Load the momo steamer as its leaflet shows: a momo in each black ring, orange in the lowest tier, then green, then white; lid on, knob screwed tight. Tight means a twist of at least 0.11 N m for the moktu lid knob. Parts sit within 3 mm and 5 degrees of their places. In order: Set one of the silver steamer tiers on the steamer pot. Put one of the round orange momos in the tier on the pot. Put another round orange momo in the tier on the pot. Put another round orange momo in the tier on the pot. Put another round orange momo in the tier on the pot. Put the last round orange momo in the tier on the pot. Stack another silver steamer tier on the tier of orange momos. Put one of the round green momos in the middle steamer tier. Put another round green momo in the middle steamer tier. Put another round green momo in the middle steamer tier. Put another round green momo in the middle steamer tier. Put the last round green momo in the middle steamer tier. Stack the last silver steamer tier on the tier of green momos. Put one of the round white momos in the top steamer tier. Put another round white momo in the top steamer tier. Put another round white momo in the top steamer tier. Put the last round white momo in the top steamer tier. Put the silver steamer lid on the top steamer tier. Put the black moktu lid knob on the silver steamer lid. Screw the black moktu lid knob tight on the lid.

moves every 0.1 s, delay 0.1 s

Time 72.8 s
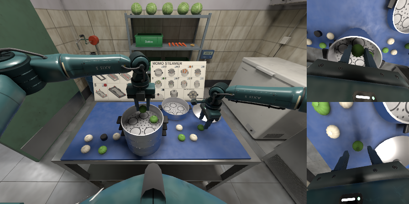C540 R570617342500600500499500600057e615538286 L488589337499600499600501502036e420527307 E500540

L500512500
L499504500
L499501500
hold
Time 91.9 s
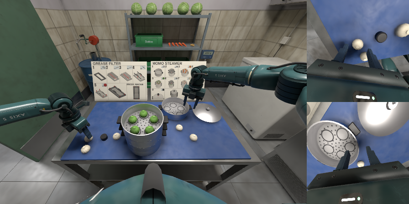C540 R555608367500600500588500452049e591533304 L414618323500600500589500454056e372544264 E500540

hold
hold
R500500500
hold
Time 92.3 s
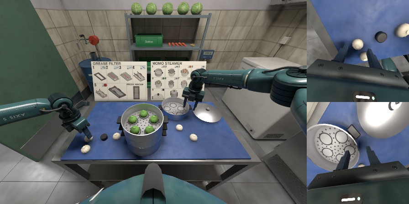C540 R556611368500600500587500451049e590535305 L414618323500600500589500454056e372544265 E500540

hold
R500509498
R499518497500501500500
R499522498
R500521500500500500471
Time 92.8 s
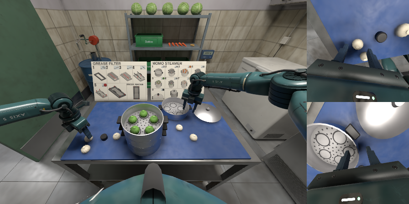C540 R556618367500600500587500450049e590538305 L414618323500600500589500454056e372544265 E500540

R500517500
R500512499
R500506500
hold
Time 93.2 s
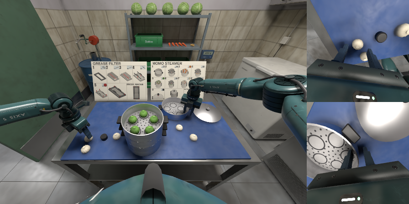C540 R556623367500600500587500451027e589541306 L414618323500600500589500454056e372544265 E500540

hold
R500500499501500500480
hold
R500500500
